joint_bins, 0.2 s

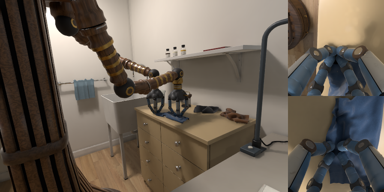R joints -44 29 38 78 -18 -101 -129, 686 -36 165, 0 0 -100, -70 71 0, 16, tips 0 -18 179, 18 0 179, 0 18 179, -18 0 179. L joints 38 69 -115 98 64 -70 -58, 600 119 168, -1 0 -100, 60 80 -1, 8, tips 0 14 180, 11 1 180, 3 -13 180, -12 2 179. Torso joints 463. Base. Camera 0 -781 494, 48 86 -18, 86 -50 -7

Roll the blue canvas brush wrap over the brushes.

128 128 128 128 128 128 128 26 128 125 128 131 128 128 128 131 128 126 128 128 128 128 128 128 128 128 128 6 128 131 127 133 128 127 128 124 128 126 128 128 128 128 128 128
